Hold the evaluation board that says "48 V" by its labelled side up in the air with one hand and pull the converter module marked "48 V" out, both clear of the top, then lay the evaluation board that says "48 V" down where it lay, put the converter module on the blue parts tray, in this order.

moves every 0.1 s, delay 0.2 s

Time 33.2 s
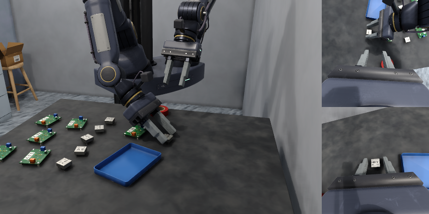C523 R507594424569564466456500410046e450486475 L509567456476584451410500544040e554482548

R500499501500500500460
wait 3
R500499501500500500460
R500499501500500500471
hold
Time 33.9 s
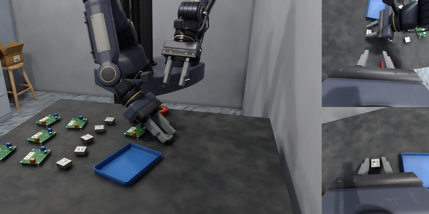C523 R507594424569564466456500410029e450486475 L509567456476584451410500544040e554482548

hold
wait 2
R500490502
R500481501
R495471495
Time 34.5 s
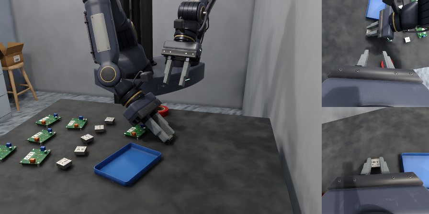C523 R507594424569564467456500410024e450486475 L509567456476584451410500544040e554482548

R489468487
R480476474
R473489464
R469497460
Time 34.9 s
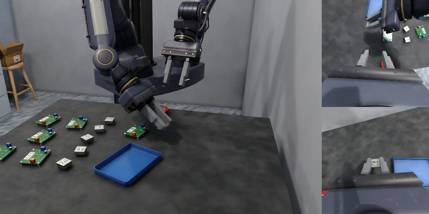C523 R503582420569564466456500410024e449480481 L509567456476584451410500544040e554482547

R468498459
R469500461
R474504467
R483511479
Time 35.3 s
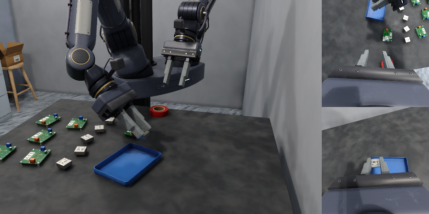C523 R490581403569564467457500410024e449484477 L509567456476584451410500544040e554482547

R493515491
R498510498
hold
hold
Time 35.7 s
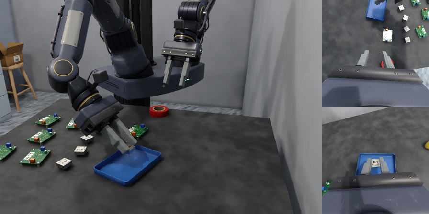C523 R483586395569564467456500410024e448492470 L509567456476584451410500544040e554482548

hold
hold
R501506502
R501513501
R500515501
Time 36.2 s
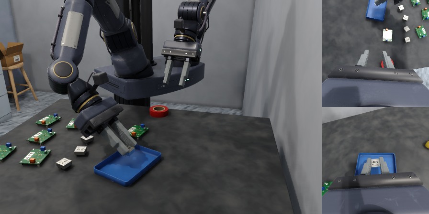C523 R483587394569564466456500410024e447493470 L509567456476584451410500544040e554482548

R500512501499500500516
R500506501
R500502502500500500500
hold
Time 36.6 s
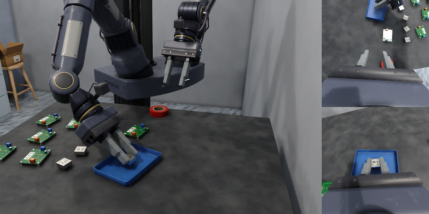C523 R484592394569564466456500410024e447497467 L509567456476584451410500544040e554482548

hold
hold
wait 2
R500490501
R499480501
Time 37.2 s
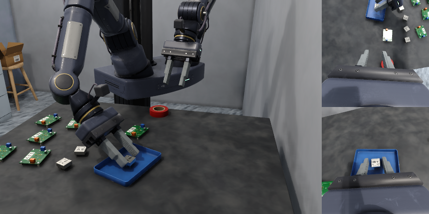C523 R484593395569564466456500410040e447497467 L509567456476584451410500544040e554482548

R495468504
R490460507
R485457509
R483457509
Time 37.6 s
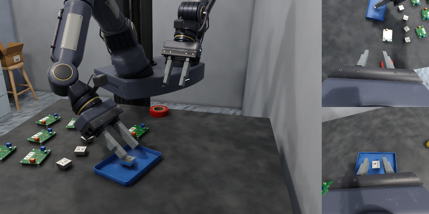C523 R483588395569564466456500410040e447492471 L509567456476584451410500544040e554482548

R486468508
R490477506
R495489504
hold
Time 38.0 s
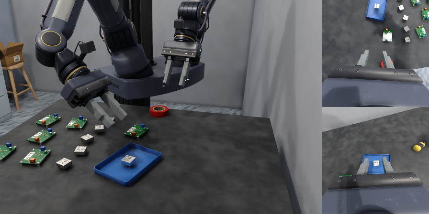C523 R476569398569564466456499410040e445483479 L509567456476584451410500544040e554482548

R500499501
hold
hold
hold
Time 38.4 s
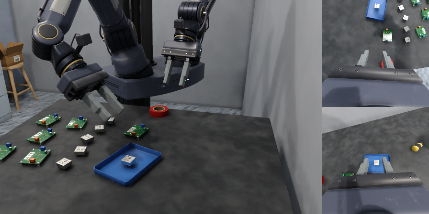C523 R475566399569564466456500410040e445481481 L509567456476584451410500544040e554482548

hold
hold
hold
hold
